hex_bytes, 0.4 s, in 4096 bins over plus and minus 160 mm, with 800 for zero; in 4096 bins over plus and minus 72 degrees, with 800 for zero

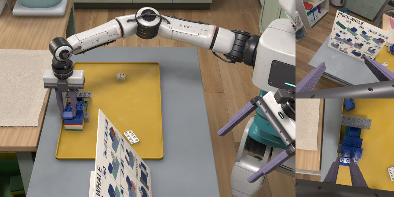R -268 1107 1308, 0 100 0, 100 0 -2, 30. L 228 861 860, -64 76 -7, -45 -30 84, 128. Base. Camera 1185, 0 62 78, 100 -1 0

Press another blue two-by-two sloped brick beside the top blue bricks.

80B800880800800800D73800800800800800800000800800800
